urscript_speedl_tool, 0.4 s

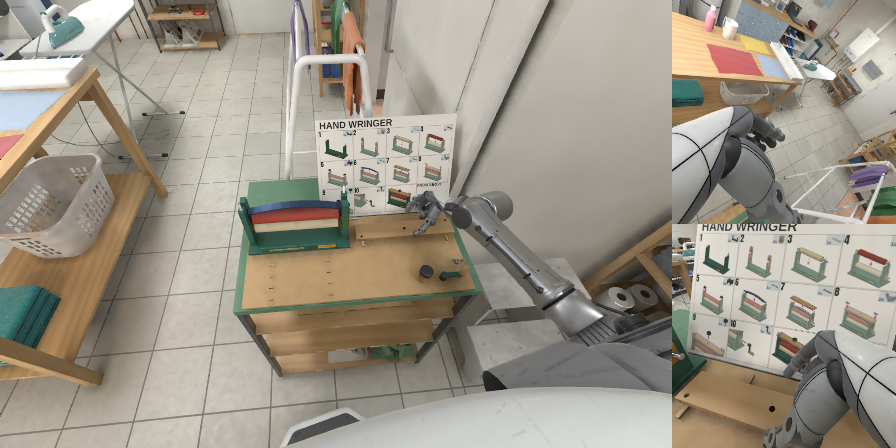R 226 687 556, -54 84 -4, -9 -1 100, 46, tips 12 8 134, 16 93 135, 6 47 80, -11 44 71. L -385 111 367, 48 39 78, 86 -37 -34, 104, tips 9 10 133, 25 -112 135, 6 -113 135, -11 -113 131. Base. Head -17 52. Camera 755, 0 79 62, 100 0 0

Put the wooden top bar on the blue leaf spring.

speedl(in_tool([-0.019, -0.001, 0.070, 0.00, 0.00, 0.00]), a=5) # right
rq_move(143) # right
set_thumb([0.000, 0.000, 0.000]) # right
set_index([0.000, 0.000, 0.000]) # right
set_middle([0.000, 0.000, 0.000]) # right
set_ring([0.000, 0.000, 0.000]) # right
speedl(in_tool([0.000, 0.000, 0.000, 0.00, 0.00, 0.00]), a=5) # left
rq_move(0) # left
set_thumb([0.000, 0.000, 0.000]) # left
set_index([0.000, 0.000, 0.000]) # left
set_middle([0.000, 0.000, 0.000]) # left
set_ring([0.000, 0.000, 0.000]) # left
set_base([0.000, 0.000, 0.000])
set_head([0.00, 0.00])
